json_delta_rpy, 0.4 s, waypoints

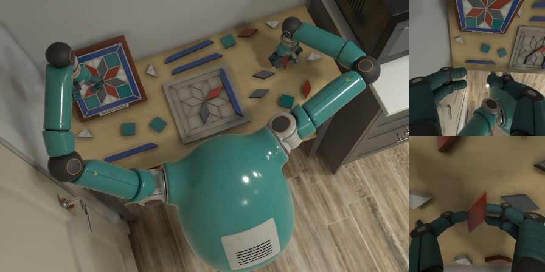R 434 -401 35, 0 1 -100, -8 100 1, 28, tips 0 -24 129, 12 21 130, -12 21 130. L 395 330 368, 0 0 -100, 0 -100 0, 32, tips 0 25 129, 12 -24 131, -12 -24 131. Base. Camera -371 125 1649, 36 -7 -93, -34 -94 -6

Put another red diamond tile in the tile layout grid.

{"right": {"position": {"x": -40.5, "y": 149.3, "z": 17.8}, "rotation": {"roll": 0.1, "pitch": 0.2, "yaw": 18.3}, "grip": 0.11, "thumb": {"thumb_x": 0.0, "thumb_y": 3.3, "thumb_z": -1.3}, "index": {"index_x": 0.0, "index_y": -2.2, "index_z": -0.7}, "middle": {"middle_x": 0.0, "middle_y": -3.0, "middle_z": -1.0}}, "left": {"position": {"x": 0.0, "y": 0.1, "z": 0.0}, "thumb": {"thumb_x": 0.0, "thumb_y": 0.0, "thumb_z": 0.2}, "index": {"index_x": 0.0, "index_y": 0.1, "index_z": 0.1}, "middle": {"middle_x": 0.0, "middle_y": 0.1, "middle_z": 0.1}}}
